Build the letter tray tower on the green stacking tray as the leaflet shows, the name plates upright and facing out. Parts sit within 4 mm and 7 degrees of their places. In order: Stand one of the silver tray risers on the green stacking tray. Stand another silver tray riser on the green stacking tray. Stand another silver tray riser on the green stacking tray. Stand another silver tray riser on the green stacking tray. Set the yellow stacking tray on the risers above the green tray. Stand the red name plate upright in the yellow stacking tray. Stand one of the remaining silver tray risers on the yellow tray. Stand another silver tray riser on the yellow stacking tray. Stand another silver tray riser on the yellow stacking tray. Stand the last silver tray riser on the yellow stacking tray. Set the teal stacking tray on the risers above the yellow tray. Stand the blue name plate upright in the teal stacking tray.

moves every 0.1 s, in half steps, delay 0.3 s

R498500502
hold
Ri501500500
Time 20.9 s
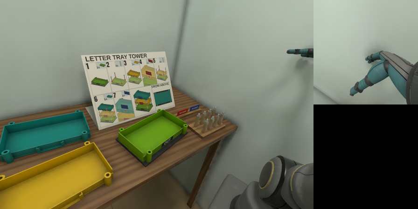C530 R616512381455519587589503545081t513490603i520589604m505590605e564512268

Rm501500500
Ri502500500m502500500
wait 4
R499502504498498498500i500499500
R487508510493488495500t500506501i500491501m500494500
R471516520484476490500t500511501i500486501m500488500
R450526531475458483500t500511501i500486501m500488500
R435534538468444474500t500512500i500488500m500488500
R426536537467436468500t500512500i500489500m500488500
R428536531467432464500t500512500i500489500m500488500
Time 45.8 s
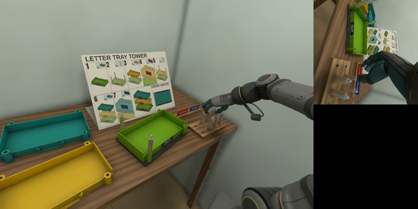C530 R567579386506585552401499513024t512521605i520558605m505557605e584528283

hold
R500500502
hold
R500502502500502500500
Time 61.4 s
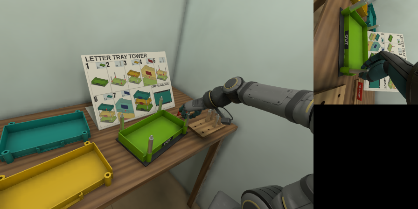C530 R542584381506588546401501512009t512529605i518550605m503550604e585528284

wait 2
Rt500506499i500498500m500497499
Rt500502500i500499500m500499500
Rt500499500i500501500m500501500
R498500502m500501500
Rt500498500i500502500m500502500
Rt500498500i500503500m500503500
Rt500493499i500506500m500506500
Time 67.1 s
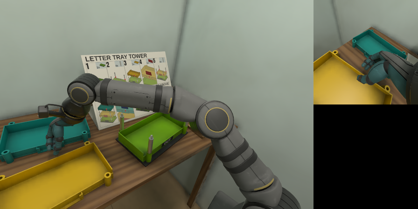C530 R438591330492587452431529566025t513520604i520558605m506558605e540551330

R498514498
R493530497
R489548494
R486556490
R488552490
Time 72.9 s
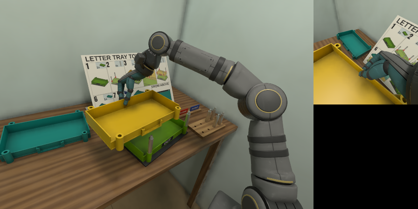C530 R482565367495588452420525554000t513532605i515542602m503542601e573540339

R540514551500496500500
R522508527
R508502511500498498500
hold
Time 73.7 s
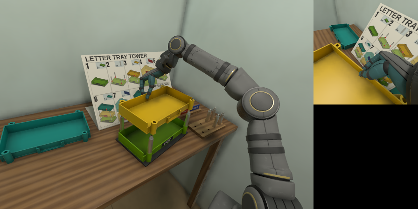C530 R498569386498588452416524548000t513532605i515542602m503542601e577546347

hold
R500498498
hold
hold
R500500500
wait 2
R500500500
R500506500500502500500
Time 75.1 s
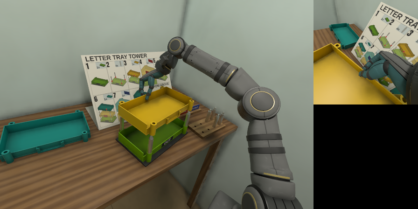C530 R497571386497588453416524549000t513532605i515542602m503542601e578546347

R500512500
R500512500
R500512500
hold
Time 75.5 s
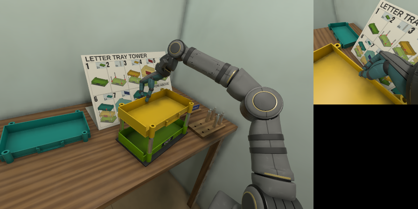C530 R497573386497588453417524550000t513532605i515542602m503542601e579546347

hold
hold
R500502500t501508498i501498499m500497499
Rt500501500i500499500m500499500
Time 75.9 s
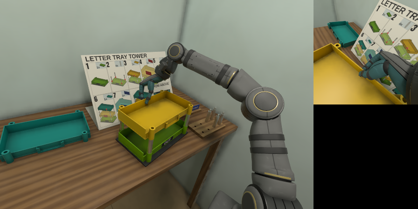C530 R497575386497588453417524550000t513532605i515542602m503542601e580546347

R500500500t500499500i500501500m500501500
R500496500t500499500i499501500m500502500
R500480500t500498500i499502500m500503500
R502460502t500497499i499503500m500504500
R507444503502502502500t500490499i501514502m500512503
R515442508507504505500i502514502m501512503
R531456518516506510500i504511502m502509503
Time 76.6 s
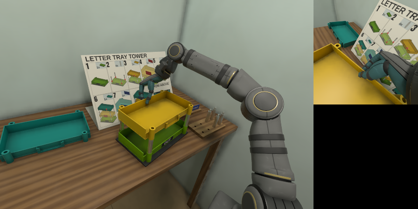C530 R498574386497588453417524550002t513530606i514545603m503544601e579546347

R546474528522508515500i504503501m502505502
R559490534529510520500i503500500e583474462
R568498535533510521500i502500500e592476452
R572500536535512521500i502500500m501501500e592482448
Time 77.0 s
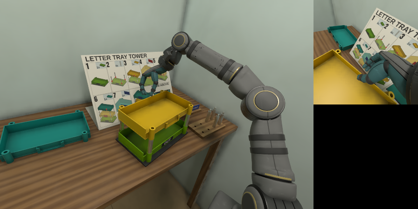C530 R499566387495589455417522552022t513522605i515557605m503555604e579544344

R574500538533512521500e583488448
R579500545529514520500e575498457
R589500554522516515500e566506466
R598500561511518506500
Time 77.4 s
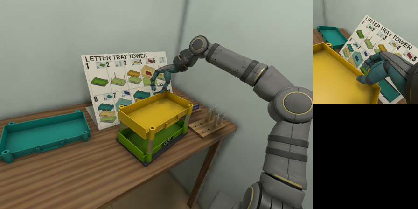C530 R509564393482594472419502559026t513520604i519558605m505558605e594539337

R602500566500520500500
R602510566491520495500
R596524563487520494500
R576552550489518495500
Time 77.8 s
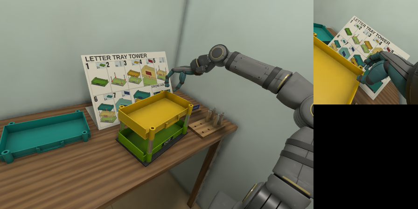C530 R525564403469595492426482565026t513520605i520558605m506559605e606540331

R553578535495516497500
R529600518502512500500
R513608506506510501500
R502592500506506501500
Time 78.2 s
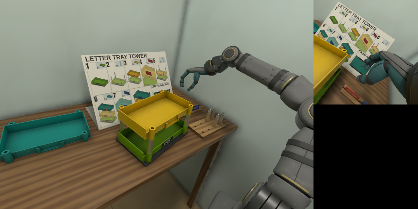C530 R541566413470595490433487573026t513520605i520558605m506559605e609542333

R500566498506504501500
R498534498
hold
R498504500
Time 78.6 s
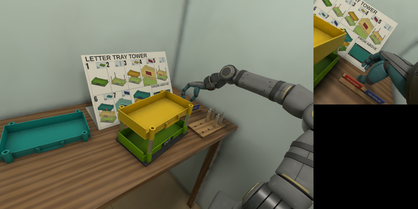C530 R546585417469595493439486578026t513520605i520558605m506559605e614544331

hold
hold
hold
hold
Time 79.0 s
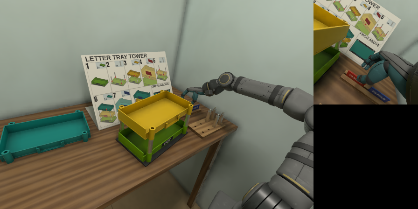C530 R546590416469595495440484578026t513520605i520558605m506559605e615545331

R500520500
R498540500500502500500
R498554500e509514509
R498550500e510516511
R500534500
hold
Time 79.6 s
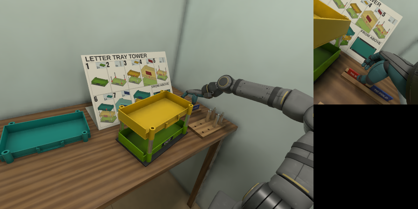C530 R546594416469595495440484579026t513520605i520558605m506559605e615546331

hold
hold
Rt500503500i500497500m500497500
Rt500505500i500495500m500495500
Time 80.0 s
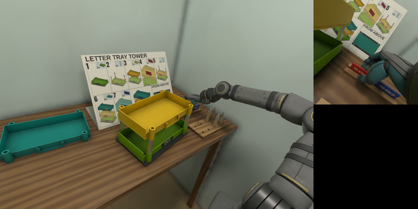C530 R546600416469595495441484579026t513520605i520558605m506559605e617548333

Rt500505500m500495500
Rt500505500i500495500m500495500
Rt500504500i500495500m500495500
Rt500504500i500495500m500495500
Rt500504500i500495500m500495500
Rt499505500i500495500m500495500
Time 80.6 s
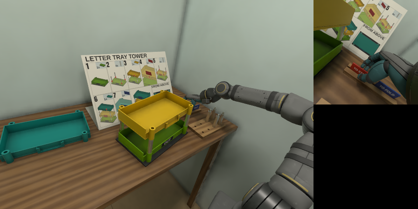C530 R546599416469595495441484579016t513525605i520553605m506553605e617548333

Rt499505500i500495500m500495500
Rt500505500i500494500m500495500
R498496500t500505500m500496500
R498480500t501504499i499498499m500498499
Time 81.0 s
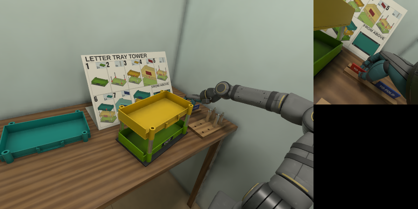C530 R546599416469595495441484579006t513529605i520548606m506547605e617548333

R498456500498502498500t501509496i498496497m499496497
R500426502493510497500t502514494i498494497m499494496
R498408502491518495500t502514494
R498404500487526494500t502515495i498493497m499493497
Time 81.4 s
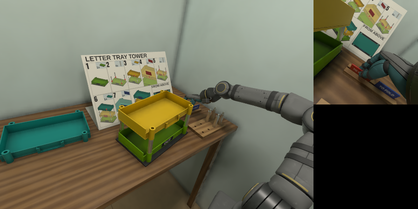C530 R546599416469595495441484579000t513531605i521544606m506544606e616547332

R496410501483532492500
R496420501478538491500t501514495
R496426499478540491500
R495432495480540491500
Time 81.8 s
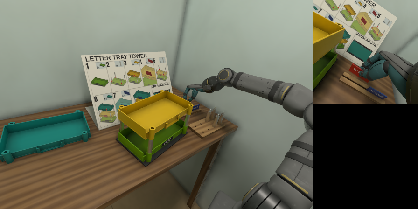C530 R546584417471595494448489585000t513533604i520544605m505544605e610541329

R495434491480540491500
R490438483480540491500
R486442470481536493500
R476452445483528494500
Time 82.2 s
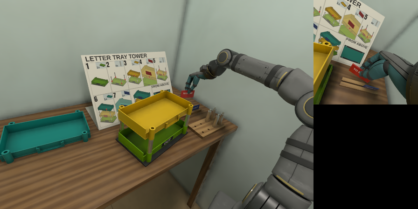C530 R545571416474596488469503595000t512533604i520544605m505544606e599534326

R469464424486516498500e466476446
R468480420494500499500e465474428
R472492429498488500500e441476415
R475508439500482502500e386484409
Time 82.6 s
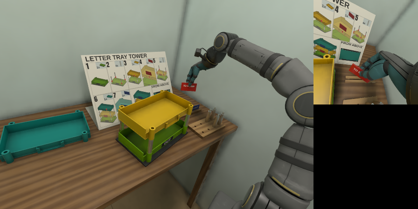C530 R543561411475595483491516598000t512533604i520544605m505544606e590531323

R474510447505476503500e358500413
R474510447509470507500e384510424
R474502445514462510500e432512435
R477498441516458510500
